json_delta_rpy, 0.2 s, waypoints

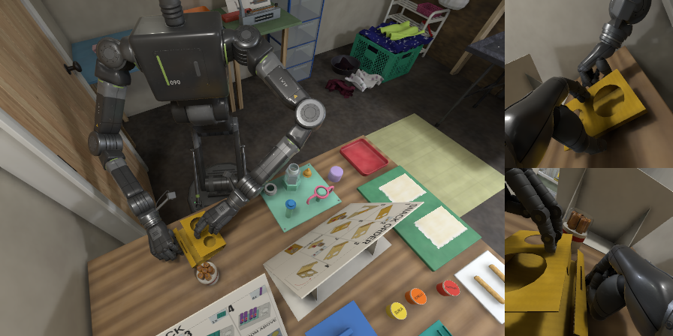R 573 -63 14, 31 36 -88, 85 32 43, 0, tips 21 44 80, 17 47 124, 6 43 75, -10 40 67, -22 38 60. L 504 39 46, 26 -39 -88, -50 73 -47, 78, tips 15 0 124, 21 -94 126, 5 -93 126, -10 -38 59, -21 -38 54. Base. Camera 811 208 830, -58 0 -81, 6 100 -4

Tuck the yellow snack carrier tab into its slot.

{"right": {"position": {"x": 0.9, "y": -0.8, "z": 0.1}, "thumb": {"thumb_x": 0.5, "thumb_y": -0.2, "thumb_z": 0.3}, "index": {"index_x": 0.0, "index_y": 0.1, "index_z": 0.4}, "middle": {"middle_x": 0.0, "middle_y": 0.5, "middle_z": 0.7}, "ring": {"ring_x": -0.1, "ring_y": 0.2, "ring_z": 0.1}, "little": {"little_x": 0.0, "little_y": 0.0, "little_z": -0.1}}, "left": {"position": {"x": 2.0, "y": 0.2, "z": -0.2}, "grip": 0.82, "thumb": {"thumb_x": 0.1, "thumb_y": -0.1, "thumb_z": 0.0}, "index": {"index_x": -0.1, "index_y": 0.1, "index_z": 0.0}, "middle": {"middle_x": -3.0, "middle_y": -2.0, "middle_z": -2.0}, "ring": {"ring_x": -0.2, "ring_y": 0.4, "ring_z": -0.6}, "little": {"little_x": 1.4, "little_y": 0.2, "little_z": -0.3}}, "base": {"forward": 0.0, "left": -0.3, "turn_left": 0.0}}
